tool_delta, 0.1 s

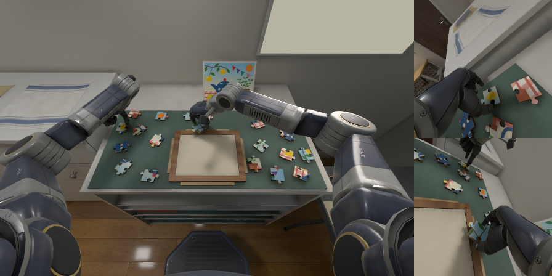R -31 539 458, -2 100 2, -79 -2 61, 27, tips 16 17 124, 14 75 126, 6 44 68, -10 41 61, -22 40 55. L -390 557 484, -2 100 0, 100 2 -4, 33, tips 15 -14 125, 15 -79 125, 6 -44 74, -10 -40 66, -22 -39 60. Base. Head 0 54. Camera 606, 0 81 59, 100 0 0

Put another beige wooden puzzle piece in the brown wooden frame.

R531514501500501464485t500505499i500495500m500500500r500500501l501499501 L500500500500500500501t500500500i500500500r500500500l500500499 B500500500
